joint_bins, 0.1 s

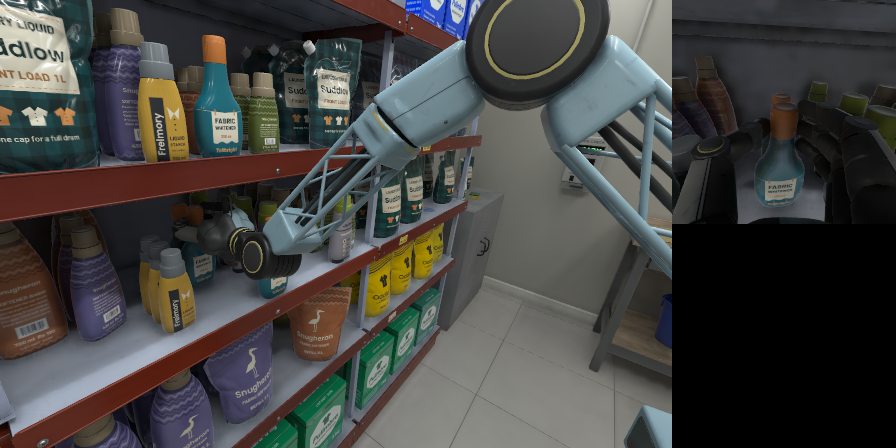R joints 4 42 7 98 17 -50 75, 1025 -49 175, 98 -21 -4, -21 -98 -1, 31, tips 0 -28 175, 30 25 177, 0 26 178, -30 29 178. Torso joints 542. Base. Camera 418 406 444, 44 -83 -35, -87 -49 6

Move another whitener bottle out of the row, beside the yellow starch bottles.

128 124 129 136 128 124 129 27 128 128 128 128 128 128 128 128 128 128 128 128 128 128 128 128
